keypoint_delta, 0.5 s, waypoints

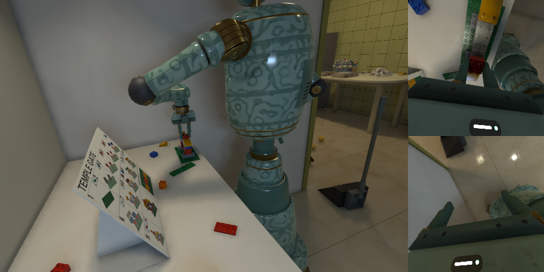R 416 508 1178, 45 89 6, 8 3 -100, 110. L -122 365 951, 0 100 0, 95 0 30, 30. Base. Camera 1240, -3 37 93, 100 8 0

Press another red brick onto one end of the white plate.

R500500500 L501514501469500490527500508 B500500500
